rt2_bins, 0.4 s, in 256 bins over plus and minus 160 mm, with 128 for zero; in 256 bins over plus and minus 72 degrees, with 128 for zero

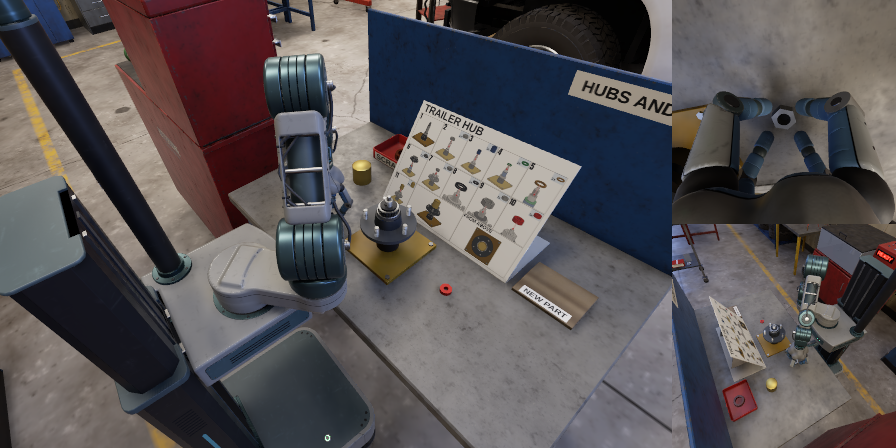R 367 152 31, 0 0 -100, 80 60 0, 50, tips 0 -34 157, 34 0 157, 0 34 158, -34 0 157. Base. Camera -17 -520 742, 37 61 -70, 81 -58 -8

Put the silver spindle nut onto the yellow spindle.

0 127 128 120 128 128 128 175 128 128 128 128 128 128 128 128 128 128 128 128 128 128 128
